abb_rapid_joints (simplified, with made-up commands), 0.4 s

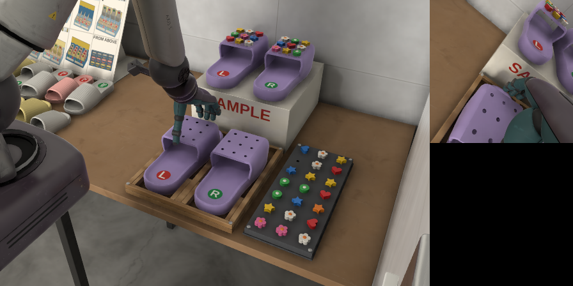R joints 30 45 16 120 -12 -17 -10, 495 -68 73, -3 4 -100, 100 2 -3, 96, tips 15 -17 121, 21 111 122, 4 111 123, -13 112 119, -28 109 99. Torso joints 747. Base. Camera -233 -516 656, 71 37 -59, 46 -89 0
MoveAbsJ [30.1,44.7,16.1,120.2,-11.6,-16.6,-9.9], v10, fine, tool0;
g_MoveTo 96.0;
Set_thumb [15.5,-17.1,120.5];
Set_index [21.1,110.6,121.6];
Set_middle [4.1,111.2,122.6];
Set_ring [-13.0,111.8,119.4];
Set_little [-27.9,109.1,99.0];
Set_torso [747.4];
Set_base [0.0,0.0,0.0];

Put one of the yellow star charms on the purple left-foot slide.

MoveAbsJ [28.3,38.6,15.2,122.4,-9.8,-15.0,-9.8], v80, fine, tool0;
Set_thumb [15.3,-17.1,120.5];
Set_index [21.2,110.7,121.5];
Set_middle [4.1,112.0,123.0];
Set_ring [-13.0,112.0,119.3];
Set_little [-27.9,109.1,98.3];
Set_base [0.1,0.2,0.0];
